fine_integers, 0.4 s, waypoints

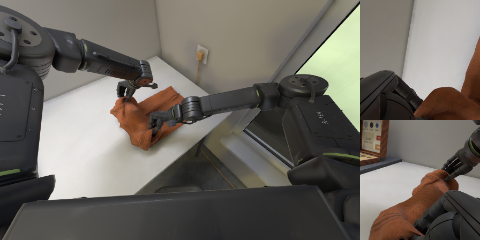R 373 100 887, -35 47 -81, 71 69 9, 1, tips 12 29 105, 18 43 106, 2 43 106, -11 39 103, -23 40 92. L 556 241 888, -36 47 -81, -85 -53 7, 1, tips 12 -29 105, 16 -43 106, 2 -41 106, -10 -39 102, -23 -40 92. Base. Head -3 56. Camera 125 -4 1324, 55 -3 -83, -5 -100 0
37266,10011,88738,-9647,-23788,-4306,108,1219,2930,10548,1776,4305,10575,237,4291,10646,-1126,3888,10261,-2274,3991,9194,55628,24076,88788,-24157,13743,8358,137,1208,-2851,10504,1620,-4346,10566,169,-4149,10611,-1042,-3861,10247,-2327,-3958,9175,0,0,0,-517,9792

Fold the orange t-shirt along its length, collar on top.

38463,8395,87177,-9578,-23606,-4384,0,1470,5239,9658,1642,3060,10097,363,3531,10270,-1099,3802,10220,-2264,3988,9194,56857,22460,87142,-24065,13652,8518,43,1504,-5062,9655,1701,-3183,10070,352,-3529,10281,-1034,-3821,10230,-2262,-4003,9169,0,2,0,-520,9791
